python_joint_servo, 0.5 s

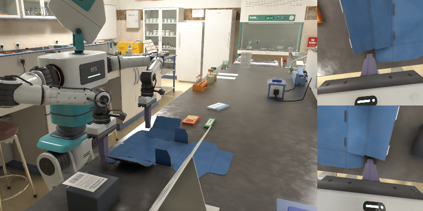R joints 103 66 -111 121 90 -80 55, 379 -291 22, 0 -1 -100, -1 -100 1, 0. L joints 95 37 -101 118 89 -81 80, 378 123 22, 0 0 -100, 0 -100 0, 0. Torso joints 387. Base. Camera 938 -1097 544, -36 89 -29, 93 38 0
right.servo_j([1.803, 1.155, -1.945, 2.119, 1.565, -1.390, 0.954])
right.gripper.move(0.000)
left.servo_j([1.657, 0.645, -1.769, 2.057, 1.562, -1.410, 1.403])
left.gripper.move(0.000)
torso.move(0.387)
base.move(0.000, 0.000, 0.000)

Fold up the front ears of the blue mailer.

right.servo_j([1.772, 1.138, -1.951, 2.115, 1.544, -1.360, 0.971])
left.servo_j([1.631, 0.626, -1.778, 2.044, 1.535, -1.390, 1.413])
